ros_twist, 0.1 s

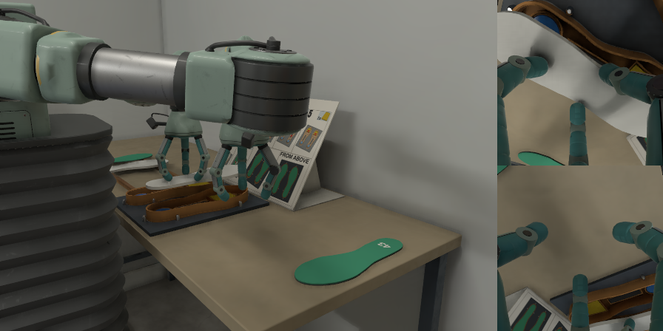R 420 -221 930, -1 0 -100, -56 83 0, 70, tips 0 -43 146, 37 22 146, -37 21 147. L 398 20 909, -2 -2 -100, 41 91 -3, 55, tips 0 29 146, 37 -21 146, -28 -20 149. Base. Camera 42 -866 1176, 50 83 -26, 86 -52 -1

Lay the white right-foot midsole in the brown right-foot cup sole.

right_twist: {linear: {x: 0.000, y: 0.000, z: 0.000}, angular: {x: 0.00, y: 0.00, z: 0.00}}
right_gripper: {position: 0.070}
right_thumb: {thumb_x: 0.000, thumb_y: 0.000, thumb_z: 0.000}
right_index: {index_x: 0.000, index_y: 0.000, index_z: 0.000}
right_middle: {middle_x: 0.000, middle_y: 0.000, middle_z: 0.000}
left_twist: {linear: {x: -0.006, y: -0.004, z: -0.034}, angular: {x: 0.00, y: 0.00, z: 0.00}}
left_gripper: {position: 0.040}
left_thumb: {thumb_x: 0.000, thumb_y: 0.000, thumb_z: 0.000}
left_index: {index_x: 0.000, index_y: 0.000, index_z: 0.000}
left_middle: {middle_x: 0.000, middle_y: 0.000, middle_z: 0.000}
cmd_vel: {linear: {x: 0.000, y: 0.000}, angular: {z: 0.00}}
